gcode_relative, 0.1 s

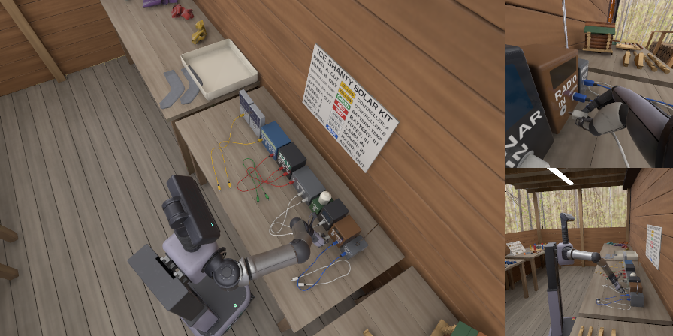R 576 -321 850, 66 -23 -72, -33 -94 0, 2, tips 13 29 104, 14 49 106, 6 38 52, -8 36 47. Base. Camera -42 -375 2340, 38 35 -86, 69 -72 1

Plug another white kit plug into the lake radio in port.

G91 G1 X2.6 Y-0.9 Z-0.7 A0.0 B0.0 C0.0 S0.0
